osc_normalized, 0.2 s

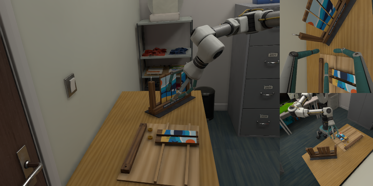R 552 -429 154, 49 -35 -80, -53 61 -59, 59, tips 0 -36 200, 31 18 200, -31 18 199. Base. Camera 679 574 595, 3 -92 -38, -100 0 -8

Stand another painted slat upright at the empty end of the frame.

[0.035, 0.270, -0.106, 0.111, 0.040, 0.033, 0.32, 0.000, 0.000, 0.000, 0.000, 0.000, 0.000, 0.000, 0.000, 0.000, 0.000, 0.000, 0.000]
